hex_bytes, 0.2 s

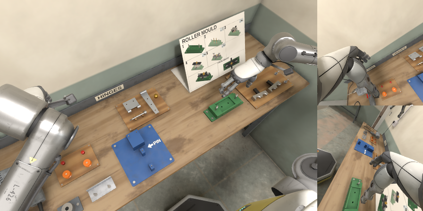R 339 700 489, 0 100 0, -96 0 -29, 104, tips 9 -10 133, 26 112 135, 6 113 135, -11 43 71. L -288 510 262, 0 100 0, 57 0 -82, 104, tips 9 10 133, 24 -113 135, 6 -108 135, -11 -111 132. Camera 935, 1 86 50, 100 -2 0

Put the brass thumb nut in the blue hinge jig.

8008008008008008000008008008008008008008008008008008008008008008008008008004038008008007C480080080AA4F626800AF2650
